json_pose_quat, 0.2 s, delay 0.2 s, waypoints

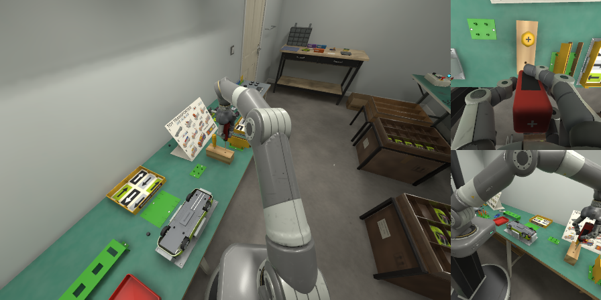R 729 219 236, 3 0 -100, 92 -40 2, 36, tips 0 -25 174, 30 4 176, 0 33 177, -30 3 177. Base. Camera 21 163 812, 70 5 -71, 8 -100 0
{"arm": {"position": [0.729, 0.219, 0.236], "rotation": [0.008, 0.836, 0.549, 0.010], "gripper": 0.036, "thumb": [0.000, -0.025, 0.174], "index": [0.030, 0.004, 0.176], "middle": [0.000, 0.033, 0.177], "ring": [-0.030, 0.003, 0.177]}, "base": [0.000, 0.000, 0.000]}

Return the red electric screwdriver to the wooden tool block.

{"arm": {"position": [0.728, 0.219, 0.234], "rotation": [0.008, 0.832, 0.555, 0.009], "gripper": 0.021, "thumb": [0.000, -0.005, 0.166], "index": [0.030, -0.001, 0.174], "middle": [0.000, 0.009, 0.170], "ring": [-0.030, 0.002, 0.177]}}
